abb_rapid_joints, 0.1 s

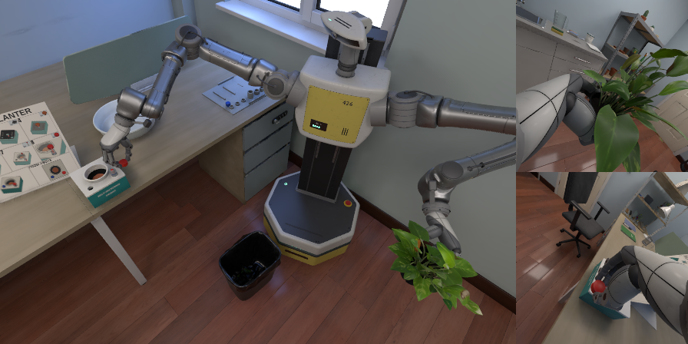R joints 23 108 -38 104 74 -42 48, 557 -670 894, 2 -4 -100, 93 -36 4, 21, tips 15 30 134, 26 68 135, 7 67 135, -11 47 60. L joints 100 94 -98 133 -152 61 -10, 619 334 982, 78 -45 -43, -50 -87 0, 71, tips 12 -8 134, 25 -100 137, 8 -92 135, -11 -47 60. Torso joints 556. Base. Camera 1058 65 1681, -61 -24 -75, -38 93 1
T_ROB_R: MoveAbsJ [23.3,108.5,-37.9,104.5,74.4,-41.7,47.5], vmax, fine, tool0;
T_ROB_R: g_MoveTo 21.2;
T_ROB_R: Set_thumb [15.2,30.0,133.9];
T_ROB_R: Set_index [25.5,67.8,135.1];
T_ROB_R: Set_middle [6.8,67.0,134.9];
T_ROB_R: Set_ring [-10.7,46.9,60.1];
T_ROB_L: MoveAbsJ [100.4,94.2,-98.3,132.7,-151.7,61.4,-10.3], vmax, fine, tool0;
T_ROB_L: g_MoveTo 71.4;
T_ROB_L: Set_thumb [11.7,-8.4,133.6];
T_ROB_L: Set_index [24.9,-99.8,137.3];
T_ROB_L: Set_middle [7.6,-92.1,135.1];
T_ROB_L: Set_ring [-10.7,-47.0,60.2];
Set_torso [556.0];
Set_base [0.0,0.0,0.0];

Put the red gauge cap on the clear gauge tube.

T_ROB_R: MoveAbsJ [20.4,108.6,-39.4,105.0,59.9,-37.2,57.1], vmax, fine, tool0;
T_ROB_R: g_MoveTo 6.1;
T_ROB_R: Set_thumb [11.2,48.1,128.8];
T_ROB_R: Set_index [23.7,57.0,131.5];
T_ROB_R: Set_middle [7.3,62.0,132.7];
T_ROB_R: Set_ring [-10.7,47.0,60.1];
T_ROB_L: MoveAbsJ [100.4,94.2,-98.2,132.7,-151.7,61.4,-10.4], vmax, fine, tool0;
T_ROB_L: g_MoveTo 56.0;
T_ROB_L: Set_thumb [5.7,-24.3,131.8];
T_ROB_L: Set_middle [8.1,-78.1,133.2];
